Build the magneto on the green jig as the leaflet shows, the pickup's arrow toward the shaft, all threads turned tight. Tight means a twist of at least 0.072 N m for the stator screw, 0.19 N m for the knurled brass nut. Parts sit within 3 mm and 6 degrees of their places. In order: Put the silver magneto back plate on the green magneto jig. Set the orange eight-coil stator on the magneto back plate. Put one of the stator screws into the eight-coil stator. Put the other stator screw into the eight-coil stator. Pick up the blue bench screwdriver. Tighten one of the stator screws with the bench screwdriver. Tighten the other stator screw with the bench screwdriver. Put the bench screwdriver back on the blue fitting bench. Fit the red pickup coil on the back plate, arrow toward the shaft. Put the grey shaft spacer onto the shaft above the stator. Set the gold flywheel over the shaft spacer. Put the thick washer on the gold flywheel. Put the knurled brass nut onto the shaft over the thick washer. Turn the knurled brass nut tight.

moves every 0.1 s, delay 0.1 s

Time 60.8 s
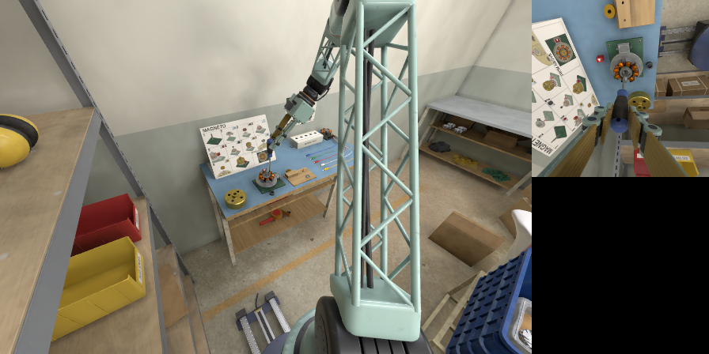C539 R509613464442580486525500403032e549477380

R500500500
hold
R501501500
R501503500
R501505500
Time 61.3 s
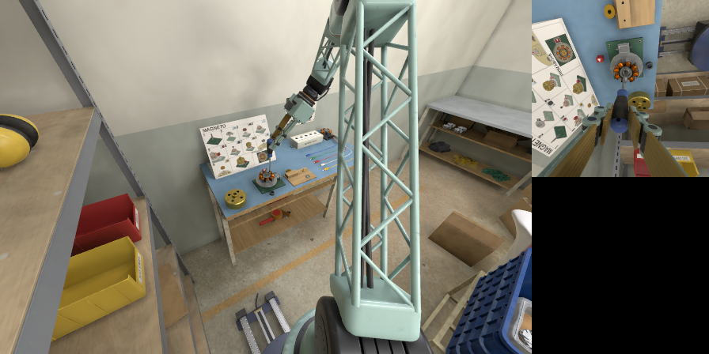C539 R509613464442580486525501403032e550478380

R500506500
R500505500
R500504500
hold
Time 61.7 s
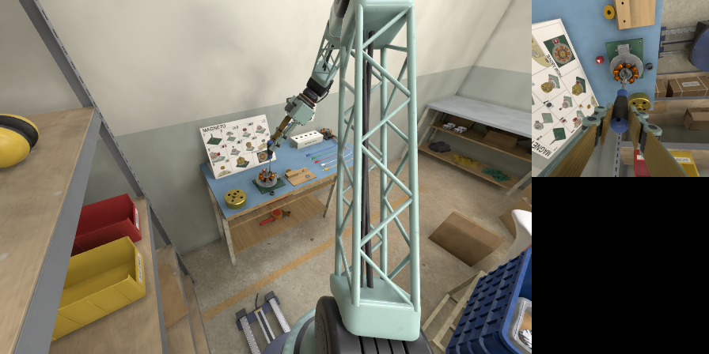C539 R509615464442580486525501403032e550478381

hold
R499502500501500493500
R499503500502500488500
R497503499504500484500
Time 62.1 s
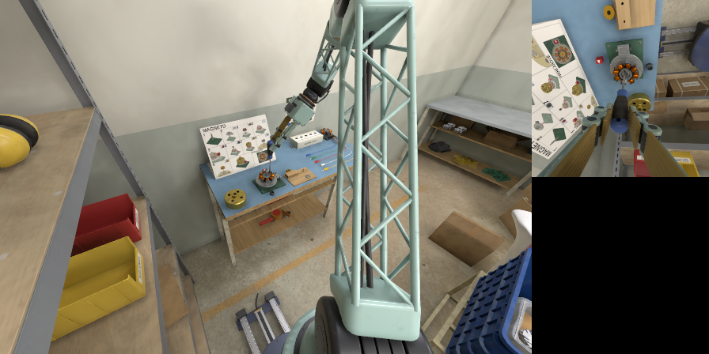C539 R508615464445583486525500403032e547476379

R498503500504500484500
R498503499505500485500
R498503500505500485500
R498503499505500485500
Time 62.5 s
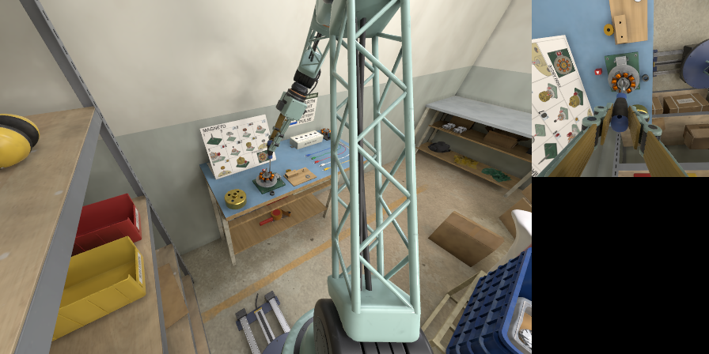C539 R508615464466594491525500403032e538471373

R498503500505500485500
R498503500505500484500
R498503500505500484500
R497503500505500484500
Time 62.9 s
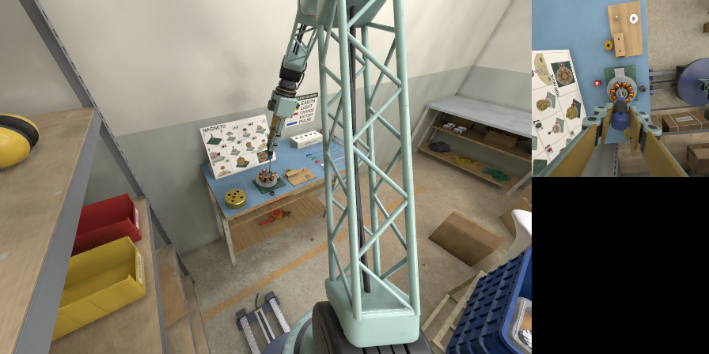C539 R507615463486599495525499403031e529467368

R498503500505500485500
R499503500504500490500
hold
R501503501
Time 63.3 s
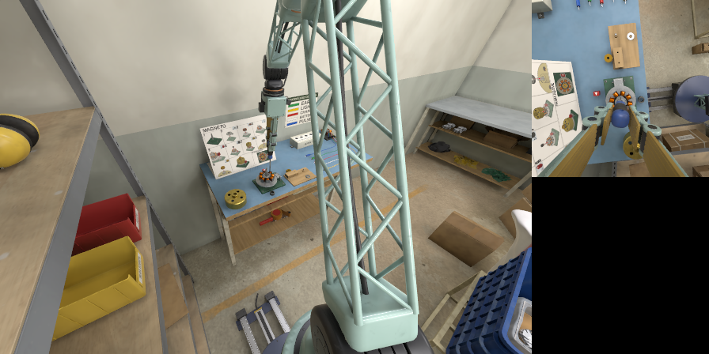C539 R506614463499600500525500403031e524466366

hold
R500503501500502499500
R499503499501516499500
R498504498501532499500
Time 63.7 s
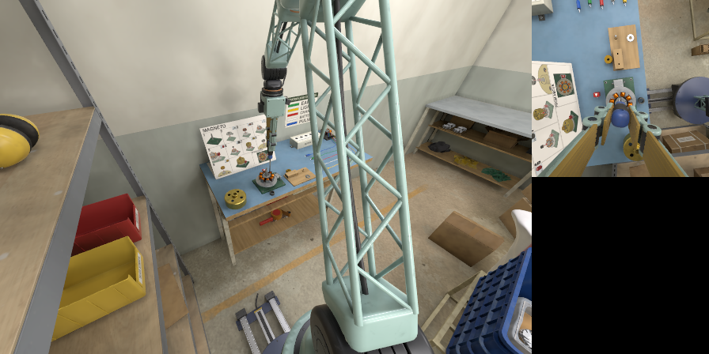C539 R506614463499600499516500401030e523466366

R498504498501540499500
R499504500500542500500
R500504501499542501500
R500504500500542501500
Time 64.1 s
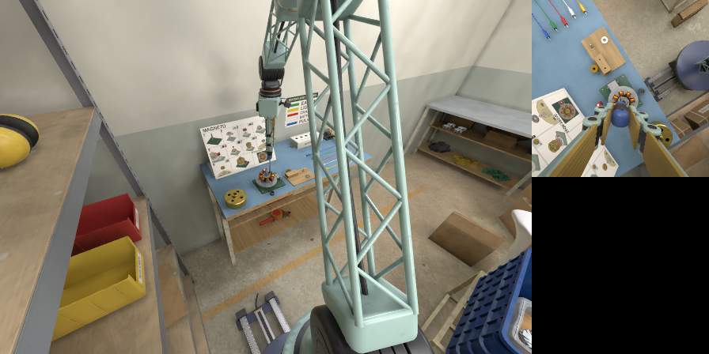C539 R505614463501600500465500406030e523466365

R499504500500542500500
R499504500500542500500
R500504500500541501500
R500504500500541501500
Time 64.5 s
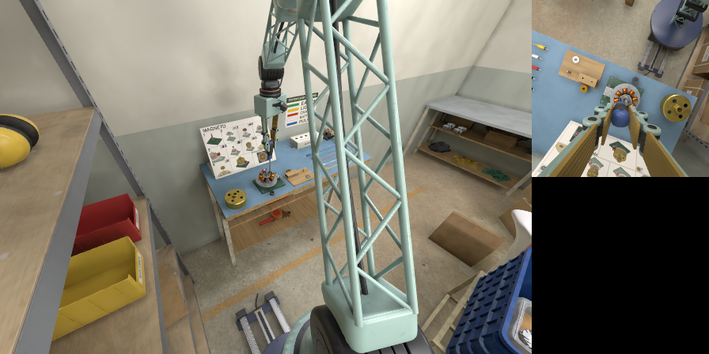C539 R505614463501600500418501443030e522466365

R500504500500542501500
R499504501500542500500
R500504501500542501500
R500504500501542501500
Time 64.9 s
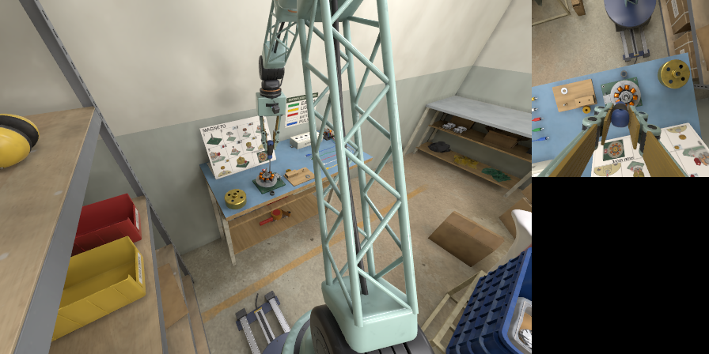C539 R505615463501600500400501507030e522466366

R500504500501542501500
R499504501500542500500
R500504502500542500500
R500504501500541501500
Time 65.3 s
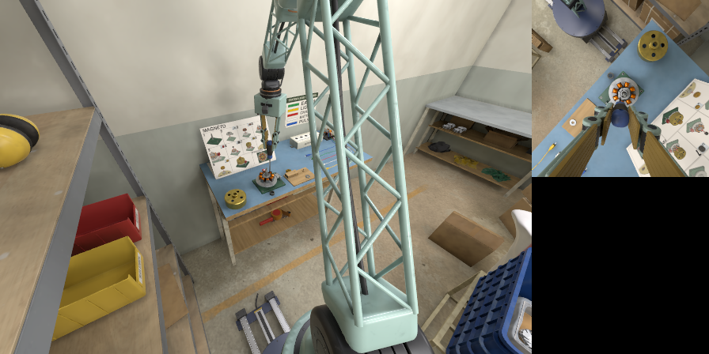C539 R505615463501600499418501557030e522467366

R501504500501542501500
R500504500501542500500
R500504501500542500500
R500504500501541500500
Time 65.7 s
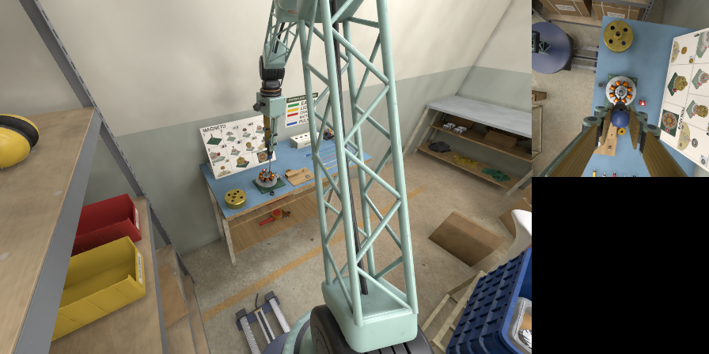C539 R505615463500600499464501593030e522467366

R501504500501542500500
R501504500501542500500
R501504501500542500500
R501504501500541500500
